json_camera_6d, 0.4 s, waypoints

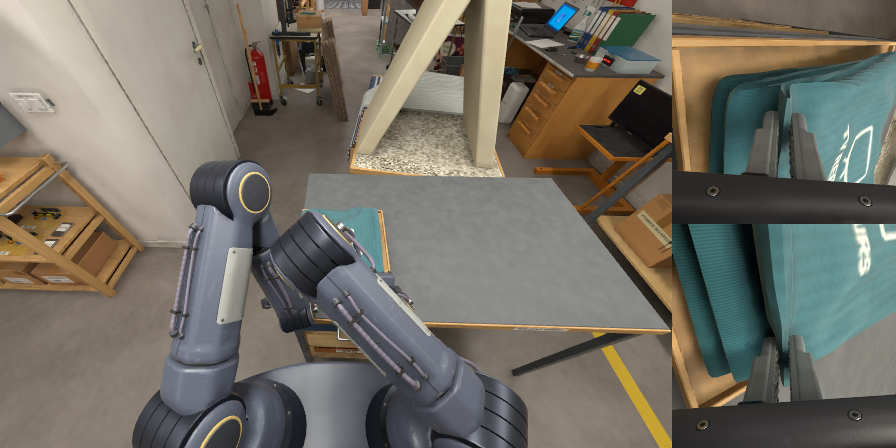R 129 179 786, 0 -9 100, 0 -100 -9, 8. L -88 179 786, 0 -9 100, 0 -100 -9, 8. Base. Head 0 50. Camera 1604, 0 -64 -77
{"right": {"position": [0.129, 0.179, 0.786], "rotation": [-1.000, 0.000, -0.001, 0.000, -0.996, -0.092], "gripper": 0.008}, "left": {"position": [-0.088, 0.179, 0.786], "rotation": [-1.000, 0.002, -0.003, -0.001, -0.996, -0.093], "gripper": 0.008}, "base": [0.000, 0.000, 0.000], "head": [0.000, 0.872]}

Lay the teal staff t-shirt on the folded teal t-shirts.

{"right": {"position": [0.129, 0.189, 0.786], "rotation": [-1.000, -0.002, -0.002, 0.002, -0.996, -0.090], "gripper": 0.005}, "left": {"position": [-0.089, 0.190, 0.786], "rotation": [-1.000, 0.000, -0.004, 0.000, -0.996, -0.089], "gripper": 0.007}, "base": [0.000, 0.000, 0.000], "head": [-0.003, 0.872]}
